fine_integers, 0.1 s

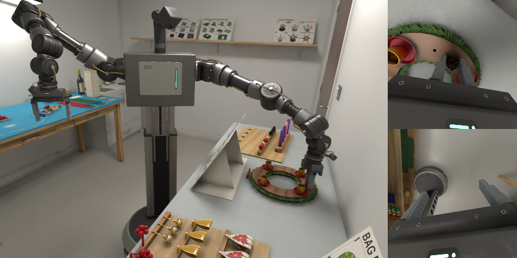R 345 -452 314, 0 0 -100, 0 -100 0, 110. L 549 637 48, 0 0 -100, 96 -29 0, 27. Base. Camera 1397 -43 645, -92 16 -35, 16 99 3
34471,-45233,31391,-31405,10,4,11000,54903,63695,4810,25256,18659,40,2700,0,0,0

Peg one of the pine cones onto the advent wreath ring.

34433,-45194,31424,-31408,10,-1,11000,54917,63696,4492,25263,18675,46,23,24,8,2
